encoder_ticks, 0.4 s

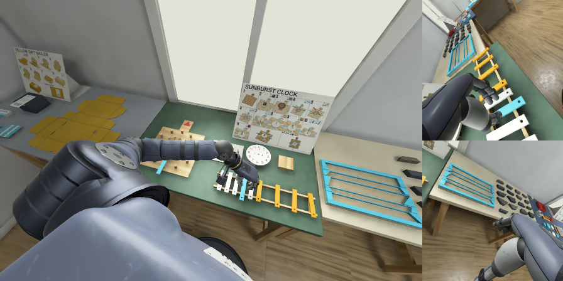R joints -34 47 50 125 64 -78 0, 352 -481 241, 0 0 -100, 100 0 0, 96, tips 15 -12 123, 21 106 124, 4 106 125, -13 107 122, -28 104 102. L joints 22 44 -52 110 58 -51 -23, 411 103 59, 1 -5 -100, -38 92 -5, 20, tips 15 -30 124, 24 -64 126, 6 -64 126, -10 -40 66, -21 -39 59. Torso joints 789. Base. Head 39 52. Camera 110 47 704, 48 39 -78, 63 -78 0
1663,2582,2620,3475,2779,1163,2045,96,15,-12,123,21,106,124,4,106,125,-13,107,122,-28,104,102,2294,2550,1461,3299,2713,1472,1790,20,15,-30,124,24,-64,126,6,-64,126,-10,-40,66,-21,-39,59,789,0,0,2048,2493,2634

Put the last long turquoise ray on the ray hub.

1663,2582,2620,3475,2779,1163,2045,96,15,-12,123,21,106,124,4,106,125,-13,107,122,-28,104,102,2287,2549,1459,3292,2706,1487,1781,20,15,-29,124,24,-64,126,6,-64,126,-10,-40,66,-21,-39,59,789,0,0,2048,2493,2634
